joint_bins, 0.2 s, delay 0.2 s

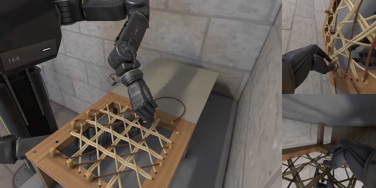R joints 19 15 -56 84 -117 -30 -3, 547 25 859, 75 1 67, 37 82 -43, 7, tips 12 25 104, 13 53 105, 5 36 62, -8 34 55, -18 33 50. L joints 97 29 -112 106 38 -48 28, 581 36 919, 54 28 -80, -46 89 0, 3, tips 13 -28 104, 13 -50 105, 6 -38 52, -9 -35 47, -18 -35 43. Torso joints 677. Base. Camera 731 -315 1261, -39 73 -56, 87 49 3

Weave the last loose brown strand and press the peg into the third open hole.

128 128 128 128 128 128 128 23 128 128 128 128 128 128 128 128 128 128 128 128 128 128 128 127 128 128 130 126 126 130 0 128 128 128 128 128 128 128 128 128 128 128 128 128 128 128 128 128 128 128
